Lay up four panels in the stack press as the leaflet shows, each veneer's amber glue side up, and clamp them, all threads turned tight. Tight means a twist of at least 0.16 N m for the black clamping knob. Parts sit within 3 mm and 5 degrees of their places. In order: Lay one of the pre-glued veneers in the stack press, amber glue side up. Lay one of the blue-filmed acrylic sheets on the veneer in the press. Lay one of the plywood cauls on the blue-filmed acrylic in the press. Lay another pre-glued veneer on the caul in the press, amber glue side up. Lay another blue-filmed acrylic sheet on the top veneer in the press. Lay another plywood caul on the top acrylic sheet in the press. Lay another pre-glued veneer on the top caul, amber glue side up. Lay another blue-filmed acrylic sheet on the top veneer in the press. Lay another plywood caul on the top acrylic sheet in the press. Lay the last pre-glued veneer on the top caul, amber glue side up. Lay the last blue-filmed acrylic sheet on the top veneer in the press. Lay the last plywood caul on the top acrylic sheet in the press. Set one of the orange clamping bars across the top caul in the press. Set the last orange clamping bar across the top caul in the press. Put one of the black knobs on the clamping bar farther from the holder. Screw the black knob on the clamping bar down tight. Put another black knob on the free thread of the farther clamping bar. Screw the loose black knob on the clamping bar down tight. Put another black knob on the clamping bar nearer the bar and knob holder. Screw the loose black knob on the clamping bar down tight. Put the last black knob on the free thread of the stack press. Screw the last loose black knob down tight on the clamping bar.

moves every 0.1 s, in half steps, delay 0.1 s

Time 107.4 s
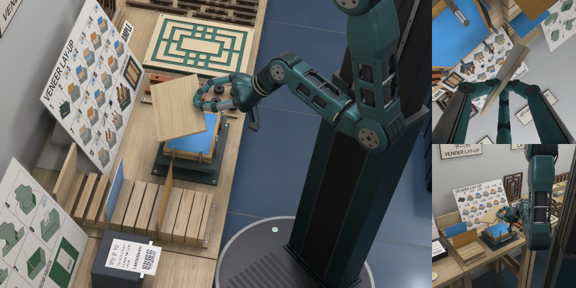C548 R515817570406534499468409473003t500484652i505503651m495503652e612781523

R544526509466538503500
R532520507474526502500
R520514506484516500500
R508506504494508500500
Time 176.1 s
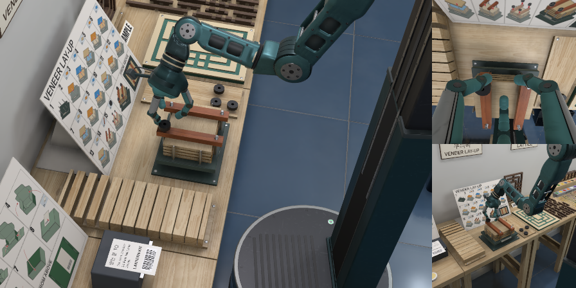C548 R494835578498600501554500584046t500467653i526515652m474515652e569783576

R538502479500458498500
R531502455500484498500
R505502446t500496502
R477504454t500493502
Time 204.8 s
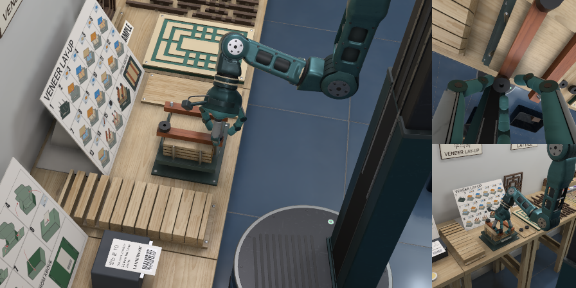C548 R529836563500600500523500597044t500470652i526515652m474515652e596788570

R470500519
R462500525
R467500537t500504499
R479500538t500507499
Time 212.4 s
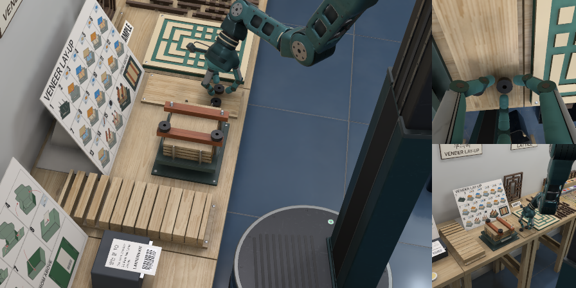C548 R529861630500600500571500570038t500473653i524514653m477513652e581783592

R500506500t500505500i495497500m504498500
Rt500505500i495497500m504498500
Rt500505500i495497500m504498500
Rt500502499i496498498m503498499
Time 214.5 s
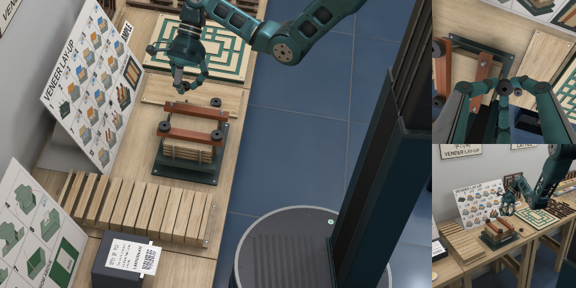C548 R503832599500600493532507595025t500480652i518511652m482510652e566780588

R473498457508454502500
R486504474506466502500
R494506486504478500500
R498504494502490500500
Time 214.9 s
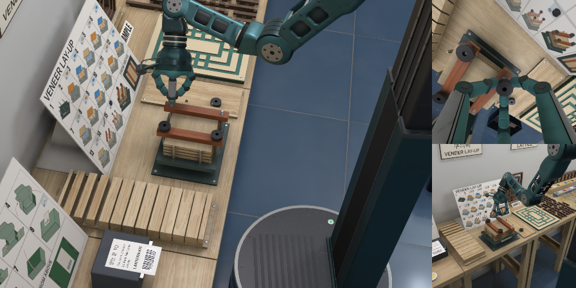C548 R496831589500600499499501600025t500480652i518511652m482510652e558777585

hold
hold
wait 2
R500502502
R500506502500502500500
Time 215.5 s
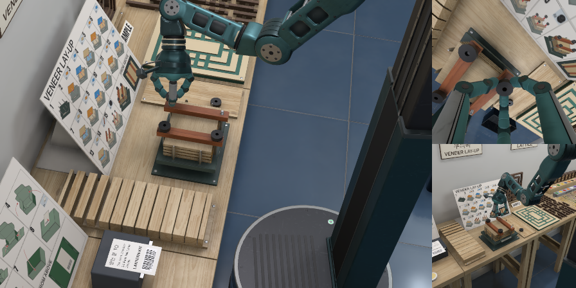C548 R496831589500600500494500600025t500480652i518511652m482510652e557776584

R500510502500504500500m515492493
R502512502
R502514502502502500500
R500514500502502500500
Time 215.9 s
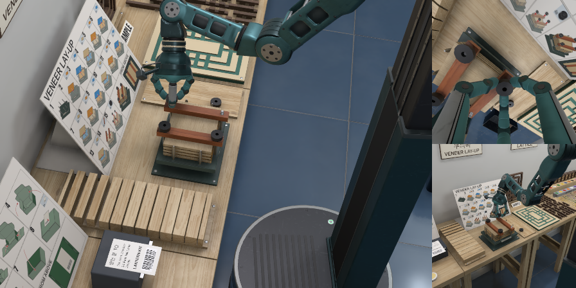C548 R496833589500600500496500600025t500480652i518511652m482511652e558776585

R500510500
R500506500500502500500
R500502500500514500500
R500502500500530500500m515493492
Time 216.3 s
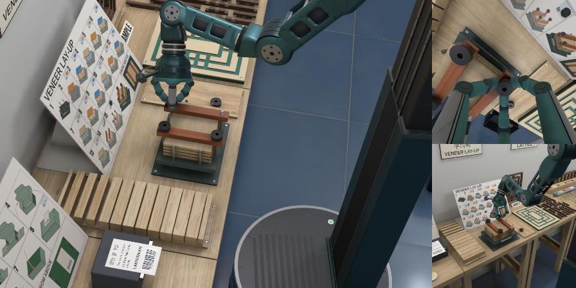C548 R496835589500600501498499600025t500480652i518511652m482511652e558777584

R500502500500554500500m515493492
R500502502500574502500m516493492
R500502502500588502500m515493493
R500502502500594500500m515493493
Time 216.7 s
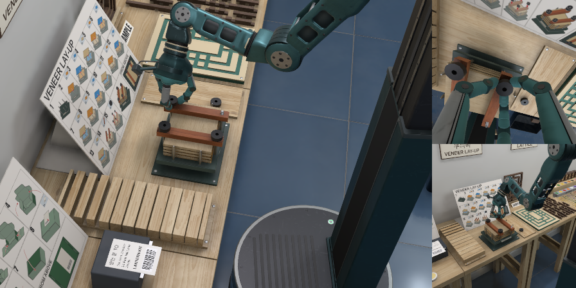C548 R496835589499600500540500592025t500480652i518510652m482510652e564780583

R500502500500598500500m515493493
R500502502500598500500m515493493
R500502502500592500500m515493493
R500502502502584500500m516493493
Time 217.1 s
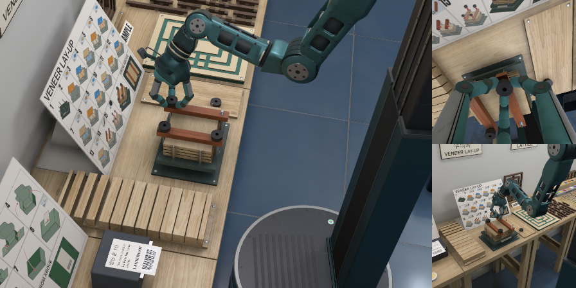C548 R496835589500600500590500544025t500480652i518510652m482511652e574784578

R500502500502560500500m516493492
R500502500500534500500t500509497i487493494m512494495
R500502502500520500500t500503499i495497498m504498498
R500502500500514500500t500499500i501500500m499500500
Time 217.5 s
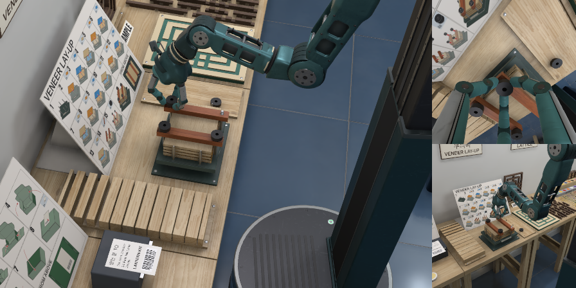C548 R496835589500600501600500507025t500480652i518510652m481511652e577785575

R500502500t500499500
Rt500498500i501501500m499501500
Rt500498500i502501500m498501500
Rt500494500i505503500m495503500
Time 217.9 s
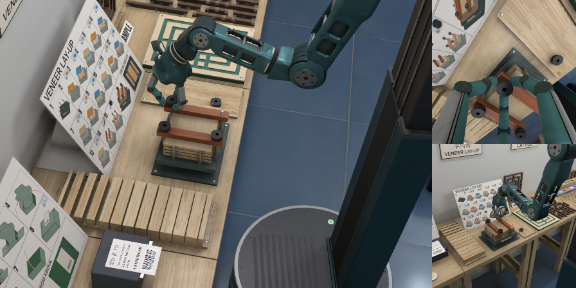C548 R496836589500600501600500503030t500477652i520512652m480512652e577785575

Rt500493500i506503500m494503500
hold
hold
hold
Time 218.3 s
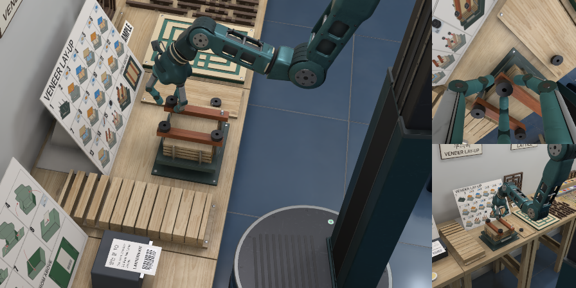C548 R496836590500600501600500503043t500470652i525515653m474515652e577785575

R512496504500472500500
R520494510500444500500
R514496526500432500500
R503498544500430500500
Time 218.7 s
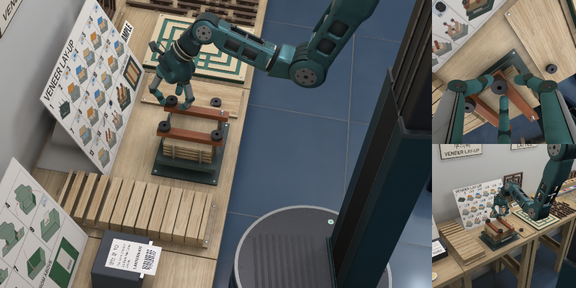C548 R498835591500600501596500528045t500468653i526515653m474515652e578785576

R509500550500430500500
R521500542500432500500t500504499
R532500523500432500500t500505499
R534500499498434498500
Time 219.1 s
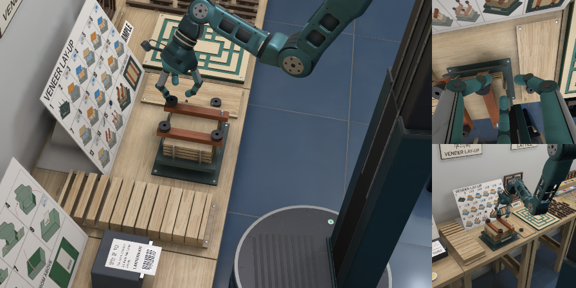C548 R500835600499600501571500571046t500467653i526515653m474515652e573783582

R531502467498456496500t500503499
R513502446
R487504448t500495501
R461504465t500492503
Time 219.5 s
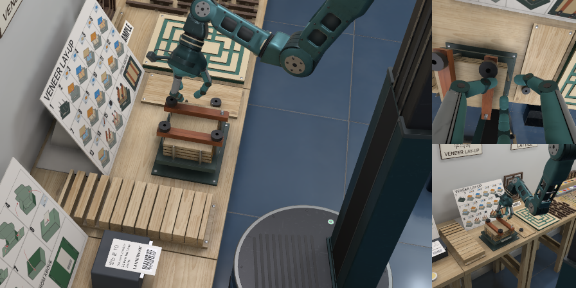C548 R505835594499600500551500586039t500478650i526515653m474515652e573783582

R448502495t500490503
R448502523t500491503
R467502543t500497501
R491500550t500501500
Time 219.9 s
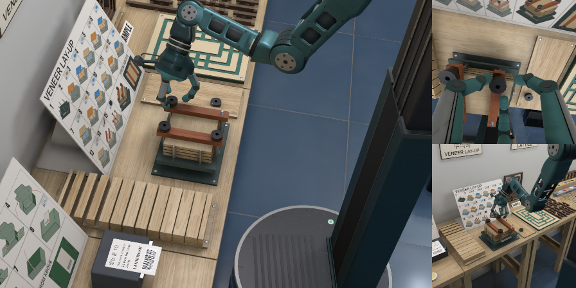C548 R496835593500600500550500586047t500466653i526515653m474515652e567781583

R523498540t500502500
R548500523t500504499
R554502491t500505499
R551504459t500505499
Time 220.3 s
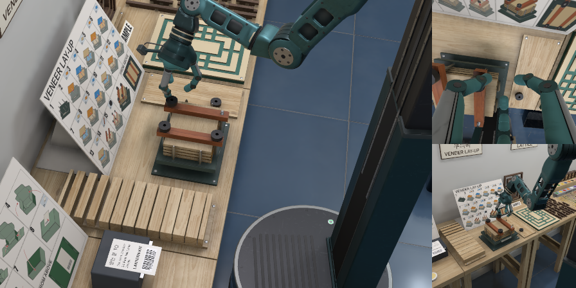C548 R500835602499600501552500586044t500469653i526515653m474515652e567781586

R521502442
R489502444t500494501
R461502465t500492502
R446502493t500490502
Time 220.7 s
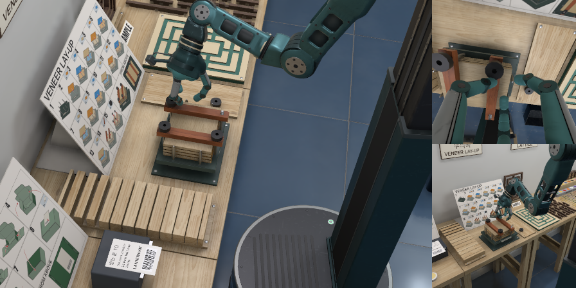C548 R504835592500600500551500586040t500476651i526515653m474515652e573783581

R448502523t500492502
R461502541t500497501
R493500548t500501500
R523498540t500502500
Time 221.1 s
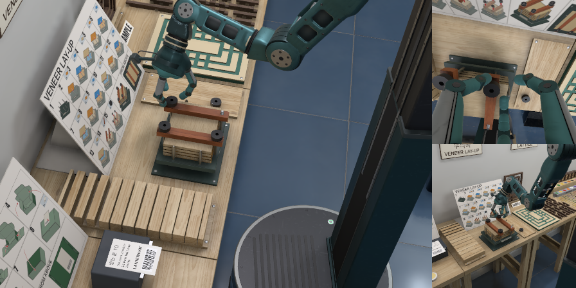C548 R495836596500600500551500586047t500465653i526515653m474515652e565780584

R546498519t500504499
R556500493t500506499
R549504459t500506499
R525502440
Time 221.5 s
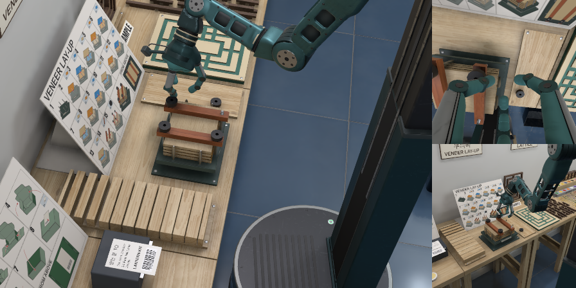C548 R503835601499600501552500585041t500474651i526515653m474515652e570782585

R489502446t500494502
R461504463t500492502
R446504493t500490502
R446500521t500491502
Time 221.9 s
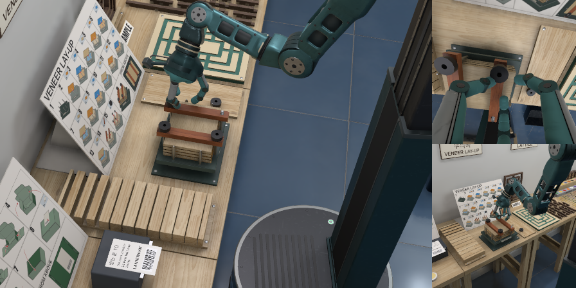C548 R502836591500600500550500586042t500472652i526515653m474515652e572783581

R463500541t500497501
R491500550
R523498540t500502500
R546498521t500504499
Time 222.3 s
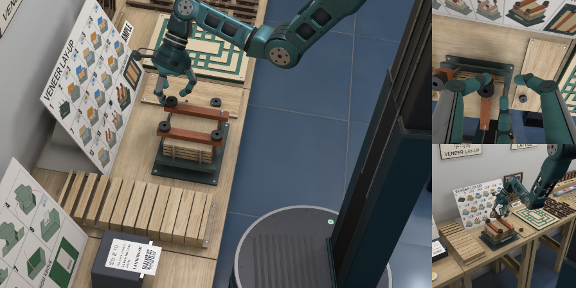C548 R496836599500600500551500586047t500465654i526515653m474515652e565780585

R552500489t500505499
R551504459t500505499
R521502442
R489502442t500494502
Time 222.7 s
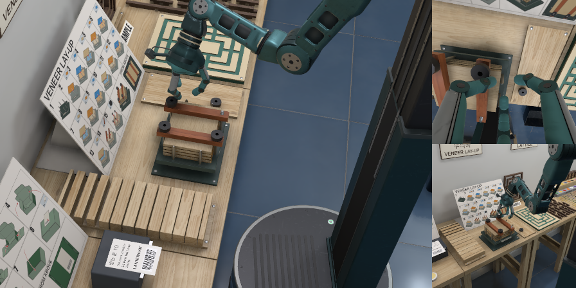C548 R505836598500600500552500586040t500476651i526515653m474515652e572783583

R461502463t500492502
R446504493t500490502
R450502517t500492502
R465500531
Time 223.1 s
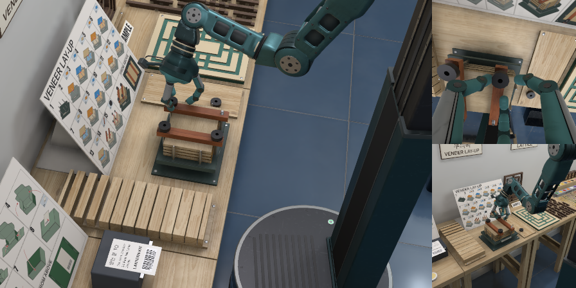C548 R499836591500600500551499586046t500466653i526515653m474515652e569782582

R487498542
R499498538t500502500
R486498498t500504499
R471500453t500504499
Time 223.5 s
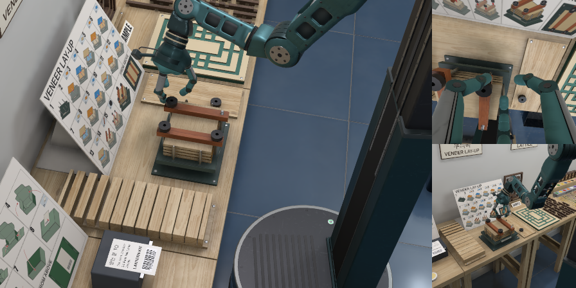C548 R495836599500600500551500586047t500466654i526515653m474515652e564779586

R489500444
R521500458
R526500476t500501500m502499500
hold
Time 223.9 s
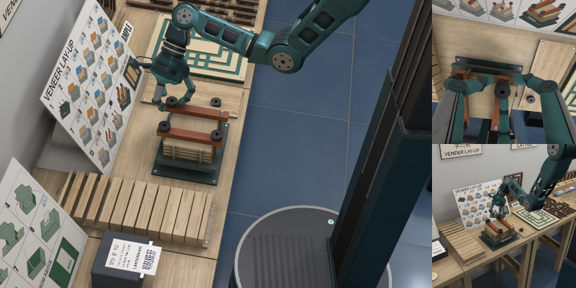C548 R495836589500600501551499586045t500469653i526515653m473516652e565781582

R504498500
hold
hold
hold
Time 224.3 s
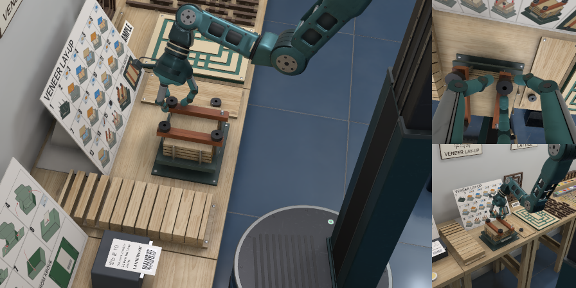C548 R496836589500600500551500586044t500470653i526515653m474515653e567781581

hold
hold
R520500500
R534500503
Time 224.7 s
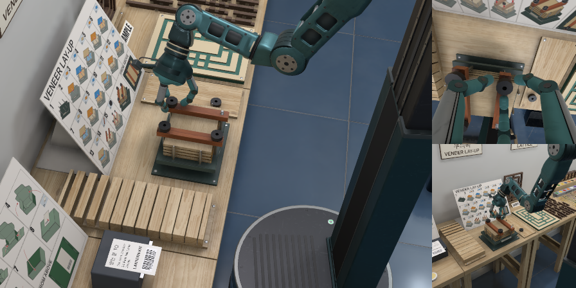C548 R496836589500600501551500586044t500470653i526515653m474515653e567781581

R520502510
R492500520
R476500526
R471500533
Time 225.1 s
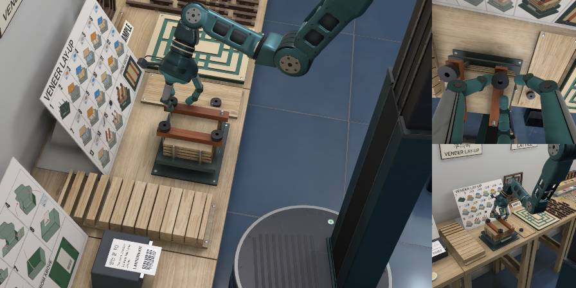C548 R499836592500600500551500586046t500467653i526515653m474515653e569782581

R481500544t500504499
R493500544t500506498
R484500504t500507498
R477500460t500507498
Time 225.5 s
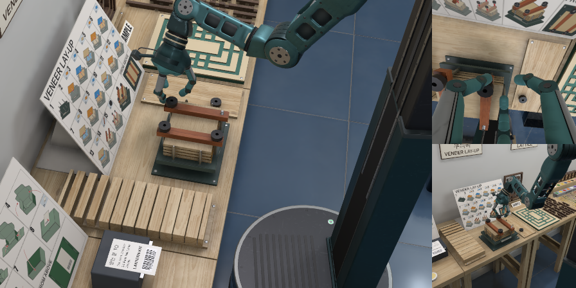C548 R495836599500600500551500586045t500469653i526515653m474515653e564779586

R513500446t500501500
R557500461t500498501
R544500487
R506500512
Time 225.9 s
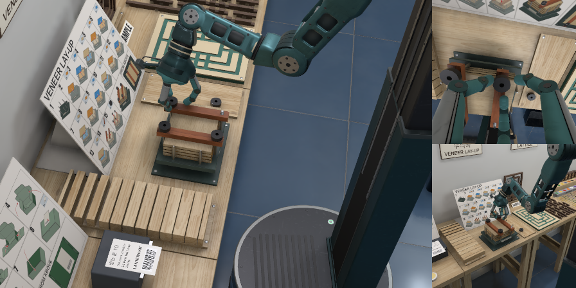C548 R500836590500600501551499586044t500470653i526515653m474515653e569782581

R477500528
R469500535
R479502546t500504499
R491502544t500506498
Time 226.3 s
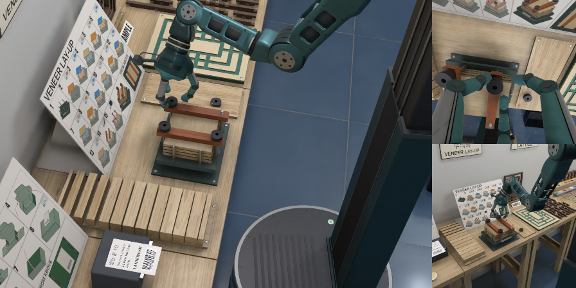C548 R496836595500600500551500586047t500465654i526515653m474515653e566781583

R484500504t500507498
R477498460t500506498
R513498446t500501500
R557500461t500498501
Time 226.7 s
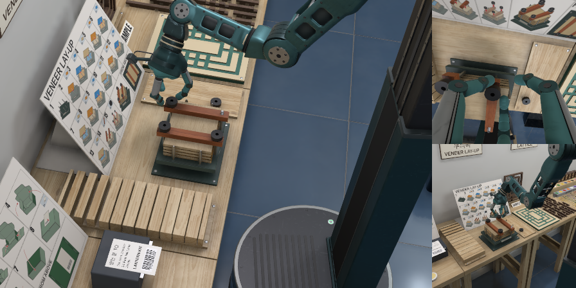C548 R493836593500600500551500586043t500472652i526515653m474515653e563779584

R546502487
R506500512
R475500528
R469500535
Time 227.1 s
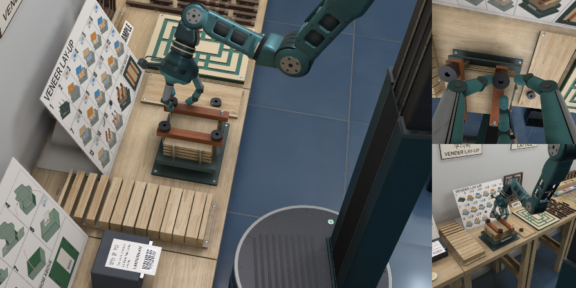C548 R499836591500600500551500586045t500468653i526515653m474515653e570782581

R479502546t500504499
R491502544t500506498
R484500504t500508498
R477498458
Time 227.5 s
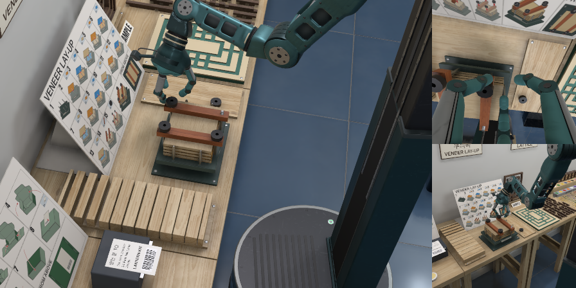C548 R495836599500600500551500586044t500469652i526515653m474515653e564779586

R513498446t500501500
R557500461t500498500
R546500489
R506500514t500499500
